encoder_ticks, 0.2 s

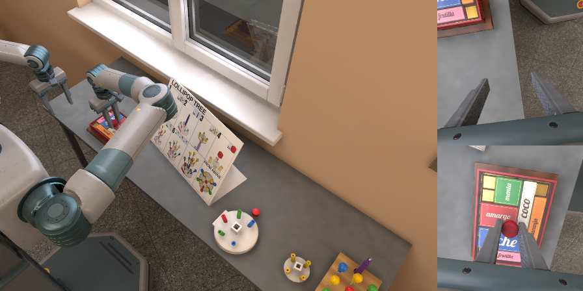R joints 93 -9 -104 86 -85 75 5, 501 190 62, -1 0 -100, -100 2 1, 28. L joints 113 78 -122 135 87 -80 -35, 400 399 98, 0 0 -100, -100 2 0, 79. Torso joints 653. Base. Camera 11 -771 1208, 47 38 -80, 64 -77 1
3111,1945,861,3025,1077,2902,2106,28,3333,2936,665,3583,3035,1134,1647,79,653,0,0,2048

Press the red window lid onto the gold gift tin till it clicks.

3112,1945,861,3027,1078,2903,2108,15,3332,2936,664,3583,3034,1134,1647,79,654,0,0,2048
